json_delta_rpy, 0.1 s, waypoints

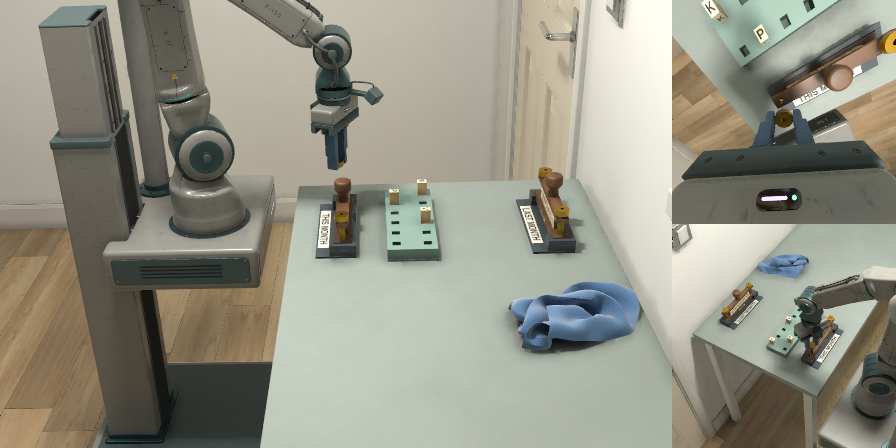R 325 -14 889, 0 0 -100, -42 -91 0, 25. Camera 405 -1619 1594, -5 88 -47, 100 3 -4

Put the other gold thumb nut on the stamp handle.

{"arm": {"position": {"x": -0.7, "y": 0.9, "z": -12.1}, "rotation": {"roll": 0.2, "pitch": 0.1, "yaw": 0.4}, "grip": 0.14}}
